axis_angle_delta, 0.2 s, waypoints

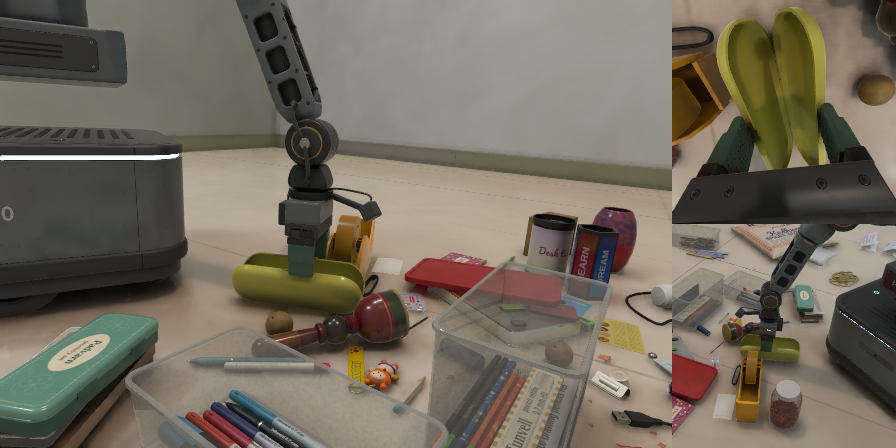R 416 -322 78, -1 -1 -100, -65 -76 1, 72. Camera 130 -930 311, 47 85 -25, 88 -47 5

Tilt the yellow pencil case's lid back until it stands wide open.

position: -0.1 0.2 -0.9; rotation: 0.45 -0.88 0.14 0.4; gripper: 7.0
